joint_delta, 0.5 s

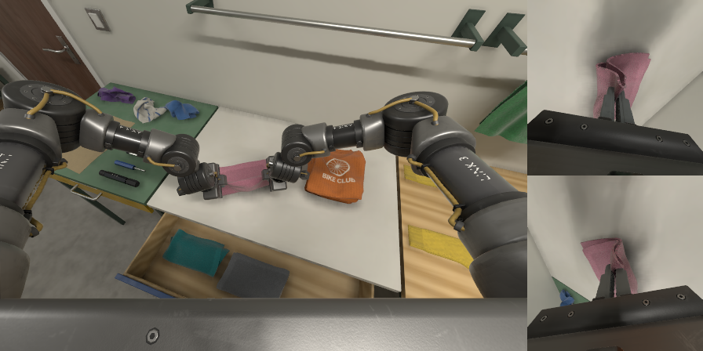R joints 81 9 -112 94 -52 -37 68, 559 -24 931, 46 17 -87, -87 -13 -48, 5. L joints 86 24 -123 110 -45 -43 82, 533 155 929, 49 -10 -87, 87 13 48, 5. Torso joints 867. Base. Head 0 54. Camera 123 1 1553, 58 0 -81, 0 -100 0

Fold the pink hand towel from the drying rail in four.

R482505467529534451499497 L466480489518490428539495 T501 B500500500
